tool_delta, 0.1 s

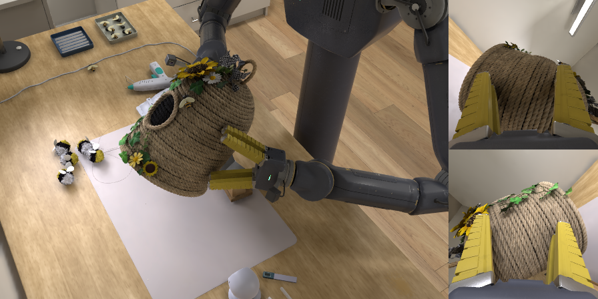R -105 838 908, -34 -16 -93, -25 97 -7, 110. L -17 840 728, -97 -21 10, 22 -96 15, 110. Camera 1089, 0 75 67, 100 0 0

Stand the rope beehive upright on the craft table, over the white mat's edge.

R497501517497500501499 L499500511503501499499
